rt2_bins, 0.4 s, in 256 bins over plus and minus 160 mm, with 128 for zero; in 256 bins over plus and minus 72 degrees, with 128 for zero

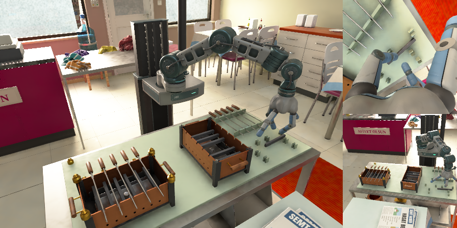R 650 219 85, 0 0 -100, 100 5 0, 20, tips 0 -19 158, 124 0 138, 0 19 157, -124 0 138. Base. Camera 1155 -561 623, -78 40 -49, 48 88 -3

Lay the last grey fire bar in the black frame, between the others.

0 128 129 92 128 128 128 223 128 128 128 128 128 128 128 128 128 128 128 128 128 128 128
